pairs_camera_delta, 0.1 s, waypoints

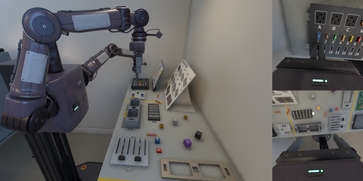R 17 -116 665, 2 90 43, -9 43 -90, 110. L 11 -130 1411, 3 90 44, -8 44 -90, 4. Base. Camera 536, -2 -90 -43

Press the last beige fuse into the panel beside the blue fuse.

R: position x=+2 y=-1 z=+2 | L: position x=+1 y=+3 z=+1 rotation rx=+0.2 ry=-0.2 rz=+0.6 grip=+10 | base forward=+0 left=+0 turn_left=+0.0
